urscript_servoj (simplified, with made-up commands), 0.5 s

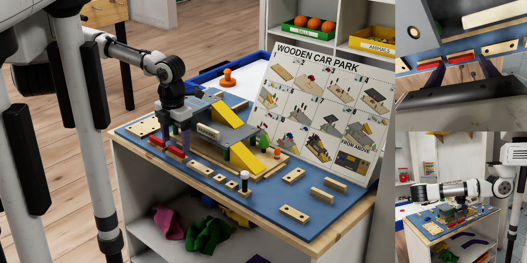R joints -22 87 104 134 -77 -82 -77, 478 -236 63, 0 0 -100, -59 -80 0, 77. Torso joints 673. Base. Camera -668 -538 757, 85 18 -49, 18 -98 -4
servoj([-0.3918, 1.5152, 1.8221, 2.3420, -1.3526, -1.4272, -1.3362])
rq_move(76)
set_torso([0.673])
set_base([0.000, 0.000, 0.0000])

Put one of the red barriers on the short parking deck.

servoj([-0.3831, 1.4968, 1.8541, 2.3268, -1.3208, -1.4217, -1.3455])
